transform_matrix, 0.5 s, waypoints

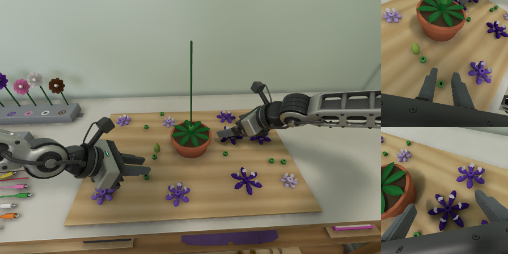R 536 -238 65, 61 38 -69, 53 -85 0, 105. L 429 51 68, 28 -69 -67, -93 -38 0, 26. Base. Head -11 42. Camera 122 -16 463, 73 -14 -67, -19 -98 0
right matrix: 0.586 0.529 0.614 0.536 0.366 -0.849 0.382 -0.238 0.723 0.001 -0.691 0.065; gripper: 0.105
left matrix: 0.253 -0.927 0.278 0.429 -0.623 -0.376 -0.686 0.051 0.741 0.000 -0.672 0.068; gripper: 0.026
base: 0.000 0.000 0.000
head: -0.194 0.734

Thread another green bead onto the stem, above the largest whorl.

right matrix: 0.567 0.529 0.631 0.539 0.357 -0.848 0.390 -0.237 0.742 0.004 -0.670 0.068
left matrix: 0.252 -0.927 0.279 0.429 -0.622 -0.376 -0.686 0.051 0.741 0.000 -0.672 0.068
